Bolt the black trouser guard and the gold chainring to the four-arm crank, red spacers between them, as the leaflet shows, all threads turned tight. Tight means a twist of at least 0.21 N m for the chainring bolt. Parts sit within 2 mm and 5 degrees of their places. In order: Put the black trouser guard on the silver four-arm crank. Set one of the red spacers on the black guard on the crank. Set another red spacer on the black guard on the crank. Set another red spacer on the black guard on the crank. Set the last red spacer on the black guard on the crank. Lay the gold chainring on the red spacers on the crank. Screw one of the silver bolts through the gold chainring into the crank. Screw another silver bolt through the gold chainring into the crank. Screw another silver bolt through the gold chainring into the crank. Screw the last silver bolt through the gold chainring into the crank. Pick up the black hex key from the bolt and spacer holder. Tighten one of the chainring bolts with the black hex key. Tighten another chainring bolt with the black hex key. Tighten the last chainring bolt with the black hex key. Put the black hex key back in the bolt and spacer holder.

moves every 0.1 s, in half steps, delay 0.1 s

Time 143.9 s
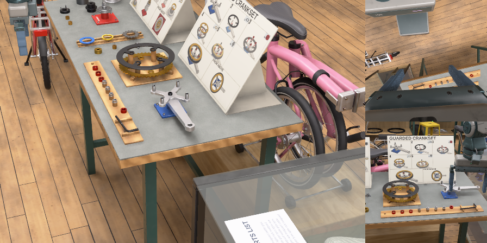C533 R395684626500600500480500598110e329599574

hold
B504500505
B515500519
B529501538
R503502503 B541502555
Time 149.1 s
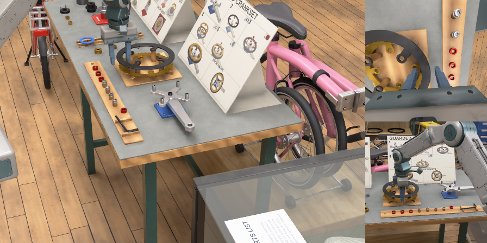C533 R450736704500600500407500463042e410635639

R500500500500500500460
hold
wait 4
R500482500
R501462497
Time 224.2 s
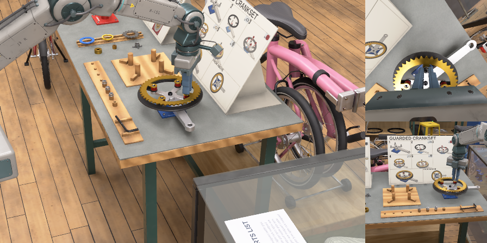C533 R507727642500600500453500412011e433640604

R500500500500616500500e488494533
R500500500500616500500
R500500500498616501500
R500500500500616500500
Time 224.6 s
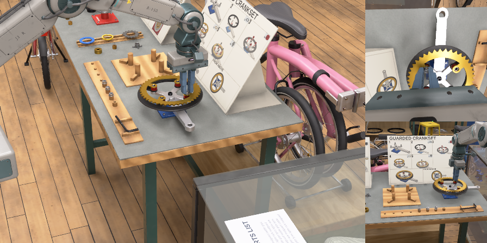C533 R507727642500600500403500476011e430639610

R500500500500616500500
R500500500500616500500
R500500500500616500500
R500500500500616500500
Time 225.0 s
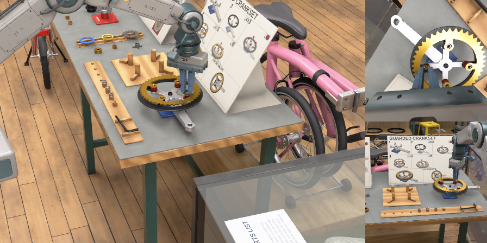C533 R507727642500600500417500556011e428639615

R500500500500618500500
R500500500500618500500
R500500500500616500500
R500500500500616500500
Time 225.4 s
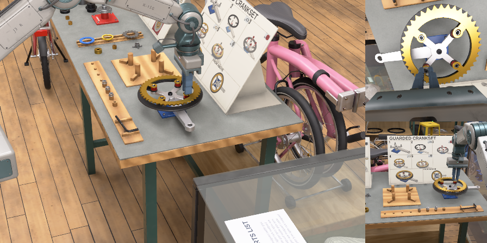C533 R507727642500600500487500599011e427640621

R500500500500616500500
R502500499500616500500
R502500499500616500500
R502500499499616498500
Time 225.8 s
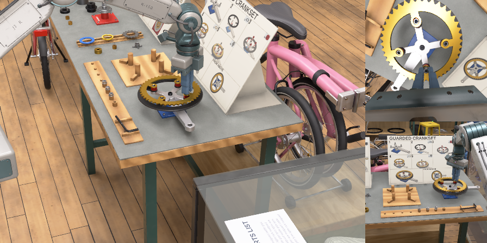C533 R507727642499600500565500576011e425642626

R502500499499616498500
R500500500499616498500
R500500500502616499500
R500500500502616499500e491514530
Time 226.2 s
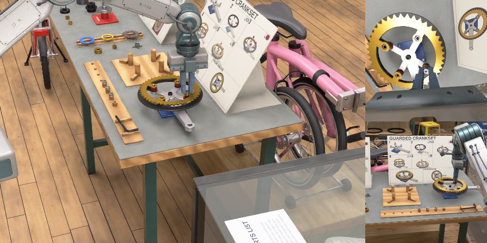C533 R507727642500600500600500502011e423644631

R500500500500616500500
R502500499499592498500
R502500499499548498500
hold
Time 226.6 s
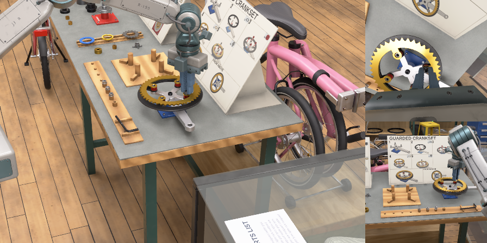C533 R507727642500600500577500436011e422646636

hold
R500500500500500500517
hold
hold
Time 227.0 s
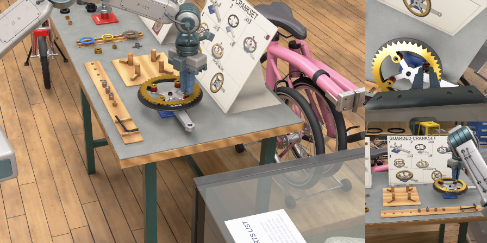C533 R507727642500600500576500435028e422646636

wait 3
R492486501
R481476506500494500500
R456474514500468500500
R433482521500438500500
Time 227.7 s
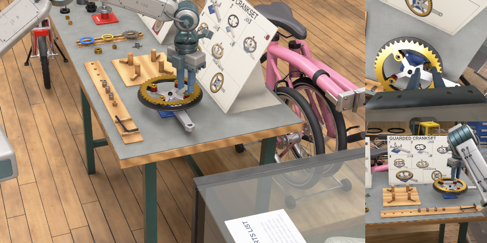C533 R504724643500600500578500438028e418641636

R419488524500412500500
R415494526498394501500
R416498528498388501500
R416500528498386501500
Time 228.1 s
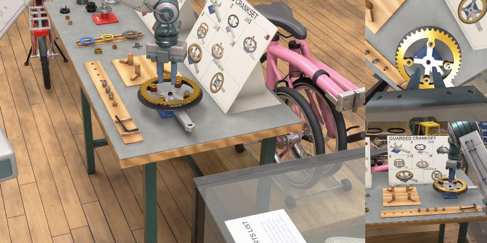C533 R487722648500600500600500499028e406628634

R415500526500386500500
R417500525500386500500
R417500525499386503500
R416500528499386503500
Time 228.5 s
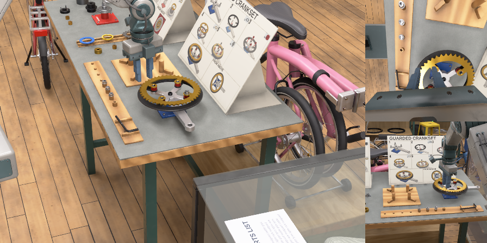C533 R470722653501600501569499573028e397618627

R418506527500388500500
R421512523500392500500
R435522520498406501500
R452532515498424501500
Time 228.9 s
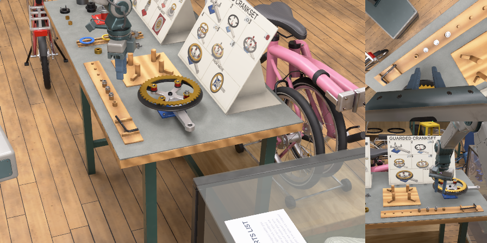C533 R453724659500600500496500600028e392613622

R471544509501450502500
R486550503501472502500
R498540501500488500500
R500524500
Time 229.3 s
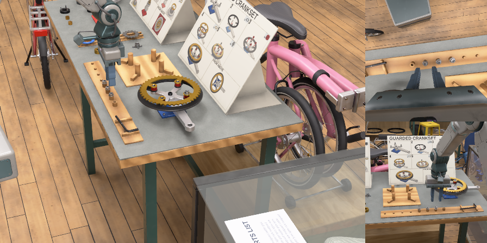C533 R448733660500600500464500593028e395615624

R500510500500500500500
hold
hold
hold
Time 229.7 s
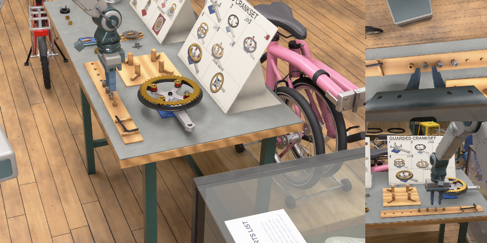C533 R448735660500600500463500593028e395616624

R498510496
R500522496
R500528496
R499526498
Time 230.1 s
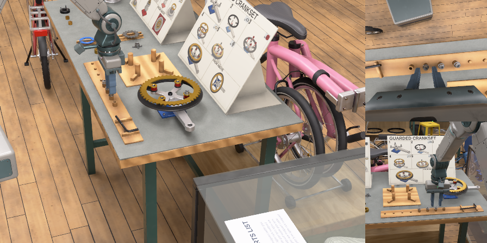C533 R448739660500600500463500593028e397617625

hold
R500504500
R500500500
hold
R500500500500500500472
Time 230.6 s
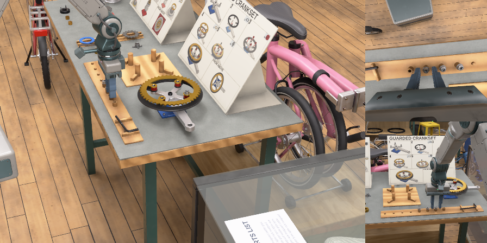C533 R447741660500600500463500593028e398618626

hold
hold
hold
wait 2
R500484500
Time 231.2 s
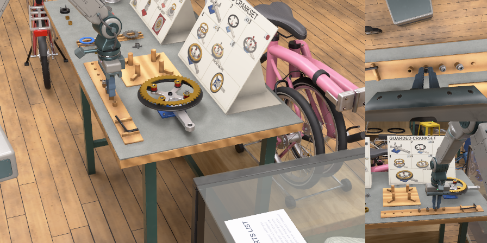C533 R448741660500600500463500593011e398618626

R500468500500494500500
R500450500500468500500
R500442500500438500500
R501442497500412500500
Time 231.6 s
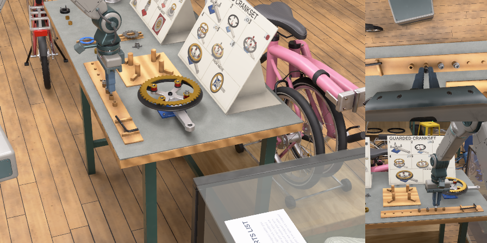C533 R448733660500600500450500586011e395614621

R502448499500396500500
R512456497500390500500
R524462495498388501500e510496477
R536472492498388501500
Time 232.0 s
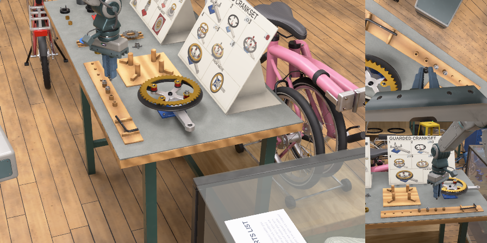C533 R449723659500600500405500530011e395612614

R540482492500388500500
R546488490502386499500
R547490489502386499500
R546494492500388500500
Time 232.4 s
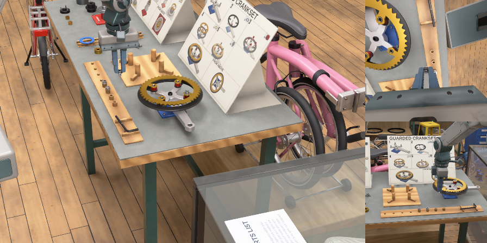C533 R458719657500600500413500451011e402614609

R546498492499388498500
R546500492499388498500
R547498489500388500500
R547500489500388500500
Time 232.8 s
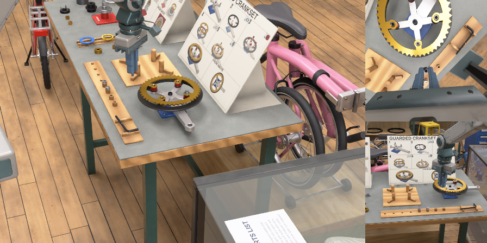C533 R468718656500600500475500403011e411618605

R547502489502390499500
R549502489502408499500
R550504490500430500500
R535508495500460500500
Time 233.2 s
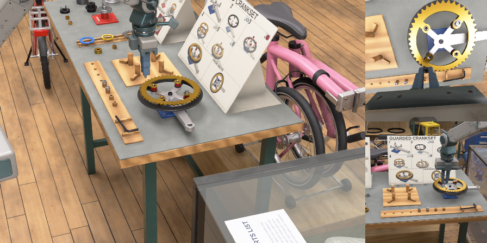C533 R478718654500600500545500411011e420624600

R516510498e521516487
Re511508489
R499502498500500500500
hold
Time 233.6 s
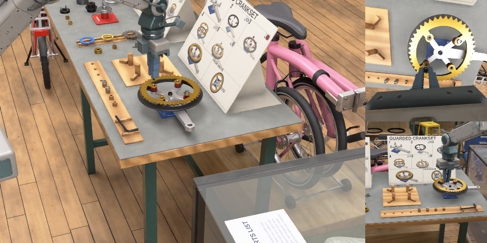C533 R482720653500600500555500417011e422627598

hold
R500508500
R500518500
R500520500
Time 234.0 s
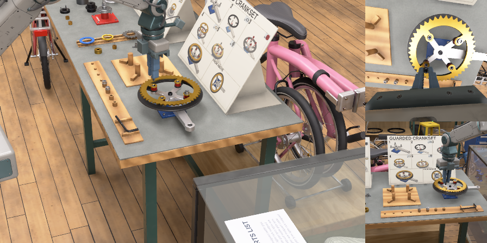C533 R481721653500600500555500417011e423627598

R500518500
R500516500
R500514500
R500508500
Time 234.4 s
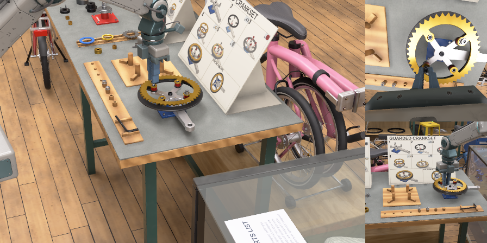C533 R481725653500600500555500417011e424628598

hold
hold
R500506500
R500510500500508500500
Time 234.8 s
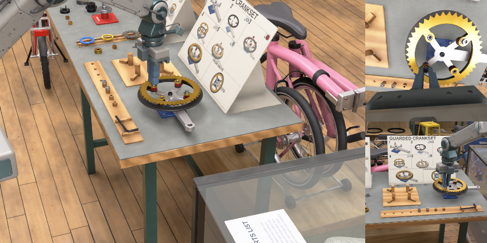C533 R481726653500600500555500417011e424629598

R500510500500550500500
R500504500500594500500
R500504500500618500500
R500504500498624501500
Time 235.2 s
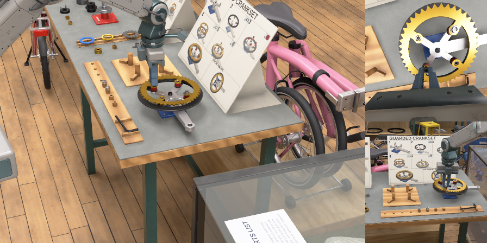C533 R481726653500600501503501400011e422627603

R500504500498626501500
R500504500500626500500
R500504500500626500500
R499504498500626500500
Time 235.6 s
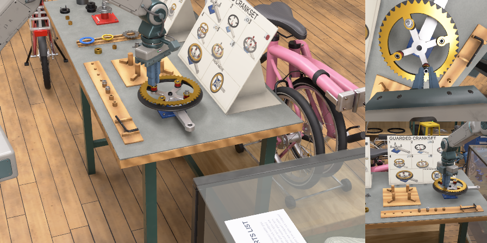C533 R481727653500600500424500435011e418626609

R499504498500626500500
R499504498500626500500
R499504498500626500500
R499504498501626502500
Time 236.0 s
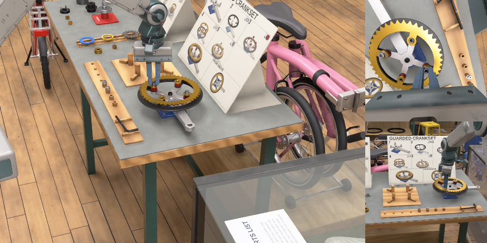C533 R481727653501600500402501519011e415625616

R499504498501626502500
R499504498499626503500
R499502498498626501500
R499502498500626500500
